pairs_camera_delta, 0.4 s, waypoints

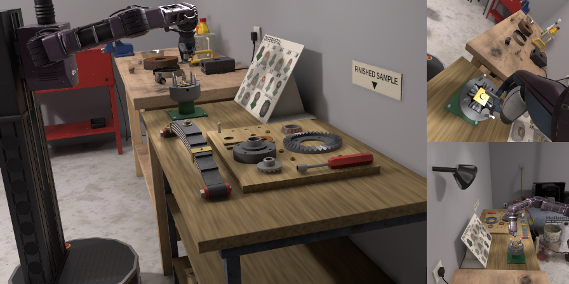R -107 -295 1966, 9 99 10, -17 -9 98, 0, tips 15 30 90, 15 47 91, 6 37 53, -9 35 47, -18 35 42. Base. Camera 514, -7 -95 -31

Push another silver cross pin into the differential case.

position x=-5 y=+7 z=+15 rotation rx=-0.1 ry=-2.4 rz=-0.7 thumb thumb_x=+1 thumb_y=+5 thumb_z=-2 index index_x=+1 index_y=-5 index_z=-3 middle middle_x=+0 middle_y=+0 middle_z=+0 ring ring_x=+0 ring_y=+0 ring_z=+0 little little_x=+0 little_y=+0 little_z=+0
